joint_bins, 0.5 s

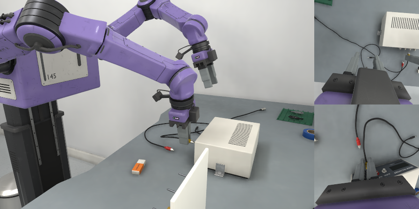R joints 107 -2 51 66 -28 -62 64, 551 70 52, -1 24 -97, -3 97 24, 10. L joints 147 45 28 105 91 65 -163, 557 300 187, 32 4 -95, -7 -100 -7, 44. Torso joints 706. Camera 799 -536 368, -47 83 -30, 87 49 -2

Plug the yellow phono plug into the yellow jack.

133 127 123 134 118 144 131 0 128 128 128 128 128 128 128 119 128
